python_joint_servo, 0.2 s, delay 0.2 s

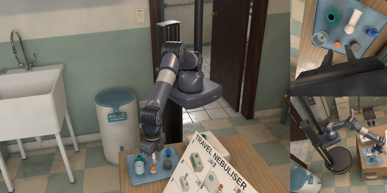R joints 53 68 43 0 69 -73, 438 -504 72, -1 0 -100, -34 94 0, 40. Torso joints 530. Base. Camera 1190 -926 834, -78 42 -47, 51 86 -7
arm.servo_j([0.925, 1.195, 0.752, -0.005, 1.196, -1.272])
arm.gripper.move(0.040)
torso.move(0.530)
base.move(0.000, 0.000, 0.000)

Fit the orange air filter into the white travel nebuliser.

arm.servo_j([0.938, 1.222, 0.760, 0.004, 1.153, -1.288])
